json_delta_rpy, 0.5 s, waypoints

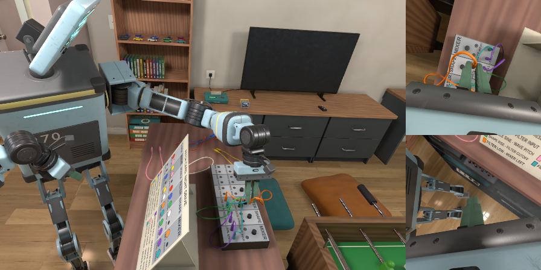R 288 9 186, -16 50 -85, 95 30 0, 0. L 643 461 174, 31 -14 -94, -42 -91 0, 9. Base. Camera 1005 -9 781, -68 48 -55, 54 84 7

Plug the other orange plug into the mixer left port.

{"right": {"position": {"x": 0.0, "y": -0.1, "z": 0.0}}, "left": {"position": {"x": 18.5, "y": 0.2, "z": -41.3}, "rotation": {"roll": -9.6, "pitch": -19.5, "yaw": -0.2}, "grip": 0.00}}
